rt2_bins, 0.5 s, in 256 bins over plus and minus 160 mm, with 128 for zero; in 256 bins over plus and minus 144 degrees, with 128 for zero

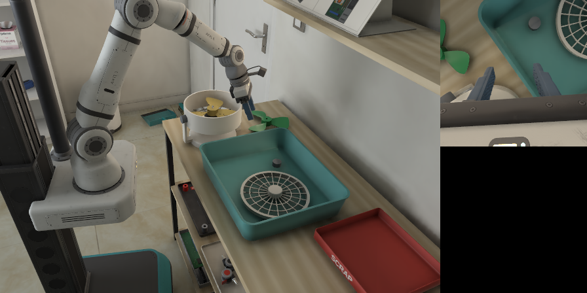R 600 176 188, 34 -11 -93, -31 -95 0, 58. Base. Camera 293 -967 866, 14 80 -58, 99 -16 2

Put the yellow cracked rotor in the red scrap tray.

0 66 191 139 125 121 129 121 128 128 128
